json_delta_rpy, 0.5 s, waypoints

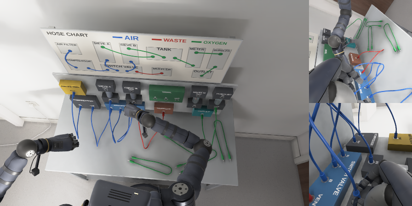R 607 -84 217, 71 -16 -68, 22 98 -1, 2, tips 16 33 124, 16 55 125, 7 45 63, -10 43 56, -22 42 51. L 406 226 370, 42 -8 -90, 18 98 0, 18, tips 15 -23 125, 15 -71 125, 6 -43 74, -10 -41 66, -21 -39 60. Base. Camera 54 -120 1442, 41 -7 -91, -18 -98 -1

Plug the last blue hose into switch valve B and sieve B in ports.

{"right": {"position": {"x": 1.9, "y": -0.7, "z": -0.6}, "grip": 0.00, "thumb": {"thumb_x": 2.8, "thumb_y": 29.0, "thumb_z": -12.0}, "index": {"index_x": 6.1, "index_y": -30.0, "index_z": -16.7}, "middle": {"middle_x": 0.0, "middle_y": 0.0, "middle_z": -0.1}, "ring": {"ring_x": -0.2, "ring_y": -0.6, "ring_z": -0.2}, "little": {"little_x": 0.7, "little_y": 0.0, "little_z": 0.7}}, "left": {"position": {"x": 0.0, "y": -0.2, "z": 0.1}, "thumb": {"thumb_x": 0.1, "thumb_y": 0.0, "thumb_z": 0.0}, "index": {"index_x": -0.1, "index_y": -0.1, "index_z": 0.0}, "middle": {"middle_x": -0.1, "middle_y": -0.1, "middle_z": -0.3}, "ring": {"ring_x": 0.0, "ring_y": -0.1, "ring_z": 0.0}, "little": {"little_x": 0.3, "little_y": 0.1, "little_z": 0.0}}, "base": {"forward": 0.1, "left": 0.0, "turn_left": 0.0}}
